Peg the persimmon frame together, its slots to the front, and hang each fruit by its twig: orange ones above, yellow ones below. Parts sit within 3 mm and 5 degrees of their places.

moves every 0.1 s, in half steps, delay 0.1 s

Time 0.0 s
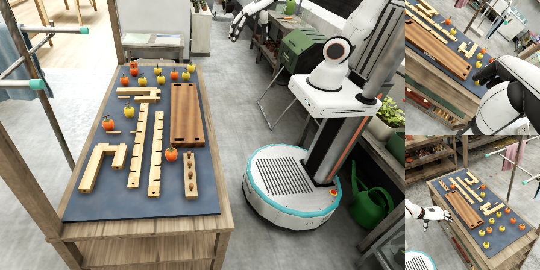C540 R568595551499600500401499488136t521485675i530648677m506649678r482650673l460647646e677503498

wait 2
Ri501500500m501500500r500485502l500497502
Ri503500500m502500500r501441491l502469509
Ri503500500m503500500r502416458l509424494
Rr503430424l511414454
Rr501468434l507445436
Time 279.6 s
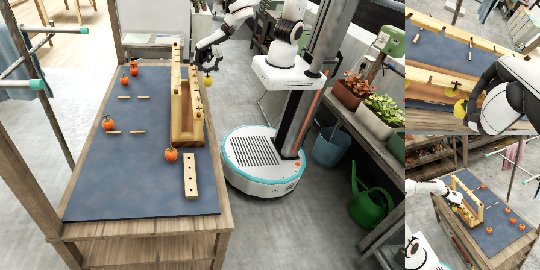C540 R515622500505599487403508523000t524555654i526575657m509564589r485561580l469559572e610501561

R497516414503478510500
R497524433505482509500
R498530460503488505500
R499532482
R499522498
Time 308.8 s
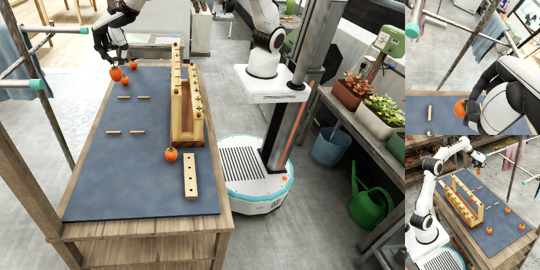C540 R430586454499600496410501543000t525555655i527575657m510564589r486560580l469559572e549514509

R593452514497486499500
R601476516499486498500
R606492516499486498500
R607500515499488498500
R608498517499488498500
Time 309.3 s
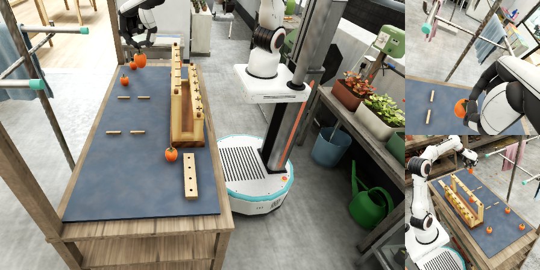C540 R456578458498600494405500531000t525555655i527575657m510564589r486560580l469559572e572503524

R607496518499486498500
R607500518499486498500
R603510515498486497500
R595524513498486497500
R573550511499486498500
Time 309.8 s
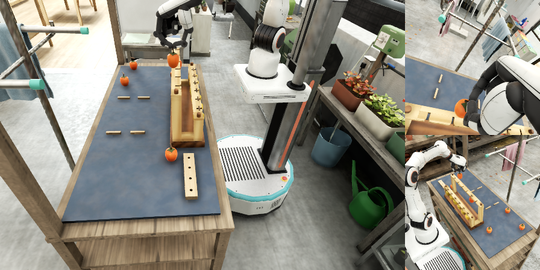C540 R485580462498600492402500518000t525555655i527575657m510564589r486560580l469559572e591500541

R549574509499484498500
R521586504498488497500
R506584503498492497500
R501568502499494498500
R501544502
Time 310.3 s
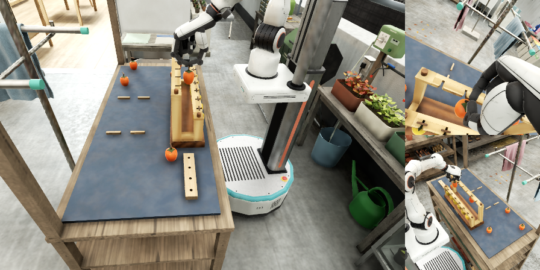C540 R494600463500600491400501507000t525555655i527575657m510564589r486560580l469559572e592500542

R501518502
hold
R499498503
hold
hold
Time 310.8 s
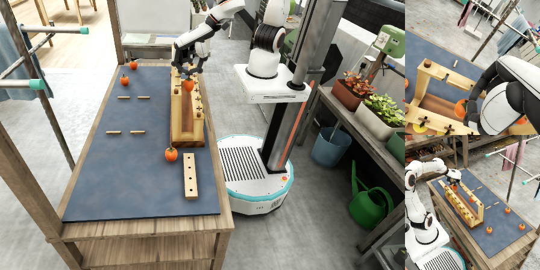C540 R494604463500600491400500506000t525555655i527575657m510564589r486560580l469559572e591500541

hold
hold
R498498501
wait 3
R494500501496500500500
R485502502493500499500
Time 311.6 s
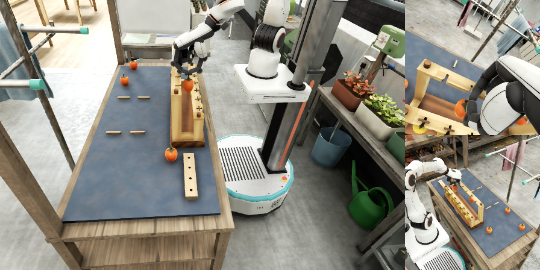C540 R493604463500600491400500506000t525555655i527575657m510564589r486560580l469559572e591500541

R478502501
R475498500
R475498500
R475498500
R477498499
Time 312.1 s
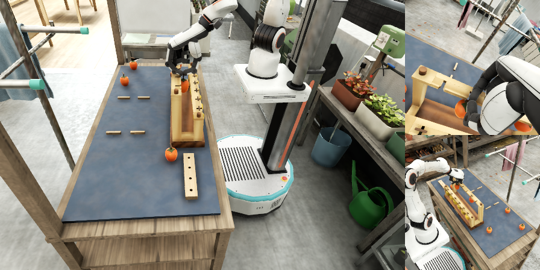C540 R487605462501599488400501506000t525555655i527575657m510564589r486560580l469559572e588500538

R479500500
R486500499
R492502502
R498504504
R499504503
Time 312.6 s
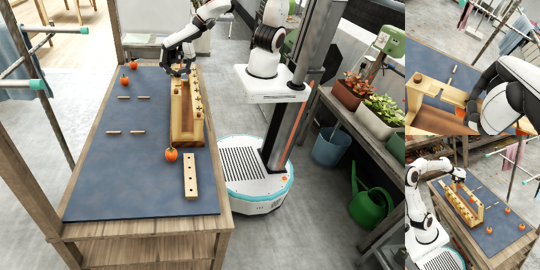C540 R483606462500599488400501506000t525555655i527575657m510564589r486560580l469559572e585500535

R501502502
hold
hold
Rt501505498i501495498r500501499
R501500502t500502499i500498499r500501500
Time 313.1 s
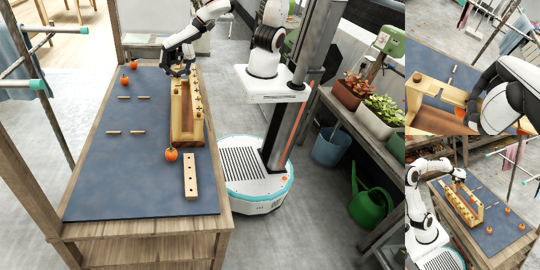C540 R483606462500599488400501506000t525555655i527575657m510564589r486560580l469559572e585500535

Rt500499500i500501500r500499500
Rt500498500i500502500r500499500
Rt500497500i500503500
Rt500494500i499507500m500498505r500499503l500499502
Rt500490500i498511500m500499508r500498509l501497508
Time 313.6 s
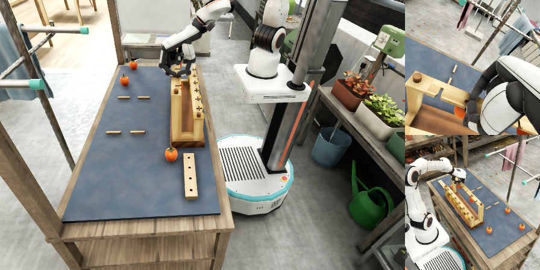C540 R483606462500599488400501506000t524553655i527578657m510564589r486560580l469559572e585500535

Rt500493500m499499508l500499506
Rm499500509r500499505l500499503
Rm500500503r500500503l501498504
Rm500500503r500500503l501498504
Ri500501499m500500503l501499505
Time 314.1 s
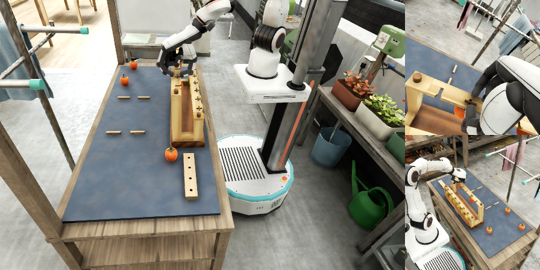C540 R483606462500599488400501506009t524545655i525588657m509563600r486557589l470555580e585500535

R499494503i500500499r499500503
R498478505m500500503r499500503
R494464510m500500503l500500501
R479466528r500500501
R461478545502498499500
